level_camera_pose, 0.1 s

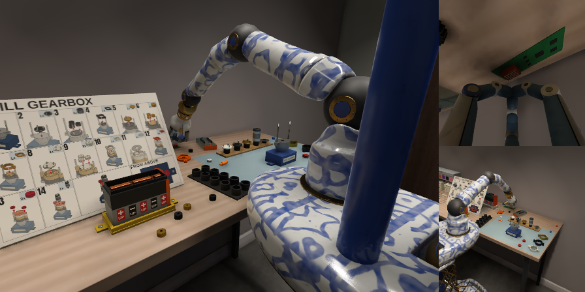R -200 296 1016, -37 81 45, -85 -49 18, 0, tips 0 -8 132, 6 3 133, -6 4 132. Base. Camera 332, 1 30 95, 100 -2 0
R450574504463581545415451518000t500500500i500500500m500500500 B500500500

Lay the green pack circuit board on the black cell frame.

R451574506463581546417449523000t500501499i497498498m502498498
